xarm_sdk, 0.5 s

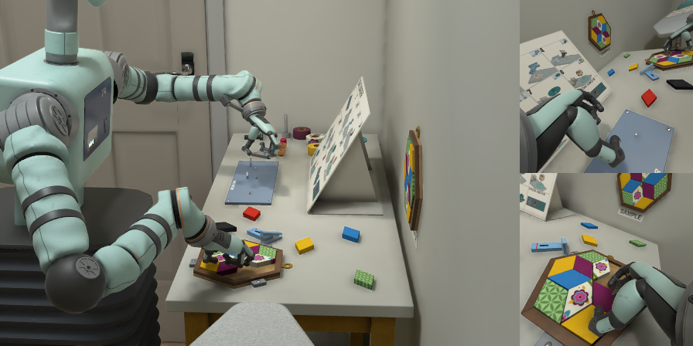R 369 -86 17, -10 47 -88, 99 2 -11, 26, tips 13 13 91, 14 66 92, 6 36 60. L 395 360 94, -20 -37 -91, -87 49 0, 31, tips 13 -9 91, 13 -69 91, 5 -37 62. Base. Camera 562 -1456 705, -9 94 -34, 100 8 -2
right.set_servo_cartesian([369.4, -86.4, 16.7, -173.2, -27.9, 87.8])
right.set_gripper_position(272)
right.move_thumb(13.2, 12.6, 90.8)
right.move_index(13.6, 65.8, 91.9)
right.move_middle(5.6, 36.3, 60.4)
left.set_servo_cartesian([394.5, 359.8, 93.9, -179.8, -25.1, -119.3])
left.set_gripper_position(331)
left.move_thumb(12.8, -9.0, 91.0)
left.move_index(12.8, -69.4, 91.1)
left.move_middle(5.1, -36.6, 62.1)
base.move(0.0, 0.0, 0.0)

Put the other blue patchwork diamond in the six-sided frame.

right.set_servo_cartesian([400.5, -64.0, 49.1, -173.7, -27.8, 86.9])
right.set_gripper_position(299)
right.move_thumb(12.2, 11.2, 90.8)
right.move_index(13.1, 66.6, 91.9)
right.move_middle(5.6, 36.3, 62.6)
left.set_servo_cartesian([394.6, 359.8, 93.9, -179.8, -25.1, -119.3])
left.set_gripper_position(327)
left.move_thumb(13.0, -8.9, 90.9)
left.move_middle(5.2, -36.6, 62.2)
base.move(0.0, 0.1, 0.0)
